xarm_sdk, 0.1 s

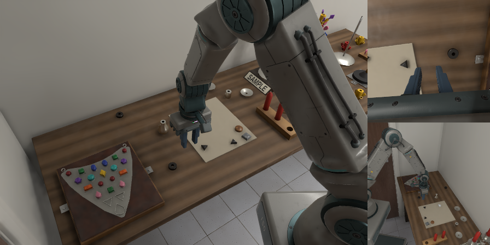R 332 -345 78, 1 0 -100, 89 45 1, 27. Base. Camera 381 229 746, -4 -70 -71, -100 3 2
arm.set_servo_cartesian([331.5, -345.4, 78.0, 179.5, 0.0, 116.7])
arm.set_gripper_position(209)
base.move(0.0, 0.0, 0.0)

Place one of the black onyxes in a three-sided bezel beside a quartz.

arm.set_servo_cartesian([294.4, -367.0, 62.3, 179.5, 0.0, 116.2])
base.move(-0.2, 0.0, 0.0)
